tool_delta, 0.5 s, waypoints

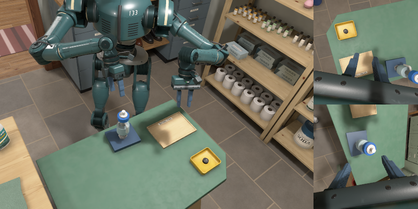R -86 765 798, 21 92 -34, 56 -39 -73, 76. L 200 754 740, 6 93 -37, -99 1 -15, 34. Base. Camera 1038, 8 72 69, 99 -11 0

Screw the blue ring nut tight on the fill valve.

done
